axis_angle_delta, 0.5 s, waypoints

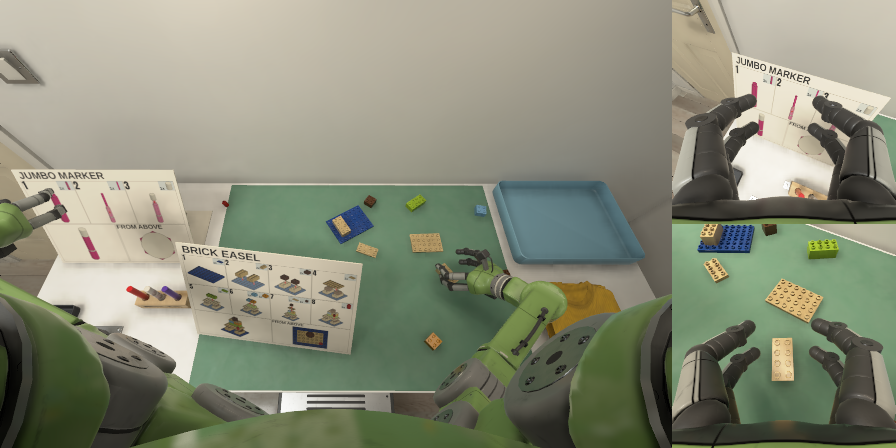R 430 -329 65, 62 42 -67, 56 -83 0, 62, tips 18 -39 147, 18 38 147, -18 39 146, -18 -38 146. L 436 620 356, 77 28 -57, 34 -94 0, 62, tips 18 39 147, 18 -39 147, -18 -39 147, -18 39 147. Base. Head 0 60. Camera 99 0 873, 50 0 -87, 0 -100 0

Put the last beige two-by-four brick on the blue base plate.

right position: -0.4 0.2 -2.9; rotation: -0.20 0.98 0.06 0.5; gripper: 3.5; thumb: 0.0 1.5 0.0; index: 0.0 -1.4 0.0; middle: 0.0 -1.4 0.0; ring: 0.0 1.4 0.0
left position: 0.0 0.0 0.0; gripper: 6.2; thumb: 0.0 0.0 0.0; index: 0.0 0.0 0.0; middle: 0.0 0.0 0.0; ring: 0.0 0.0 0.0
base: 0.0 0.0 0.0
